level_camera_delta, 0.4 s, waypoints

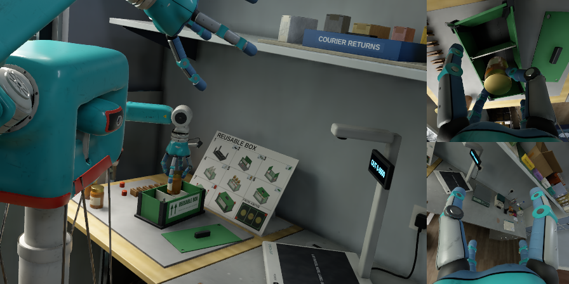R 22 35 710, 81 43 40, 42 4 -91, 126, tips 0 -73 123, 72 0 123, 0 72 123, -72 0 123. L -65 563 1618, 0 100 1, 99 0 -17, 39, tips 0 26 123, 76 0 122, 0 -26 123, -76 0 121. Base. Camera 730, 3 26 97, 99 -12 0

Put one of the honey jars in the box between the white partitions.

R500500500 L500554500500500500485t500485494i501500500m500522490r500500500
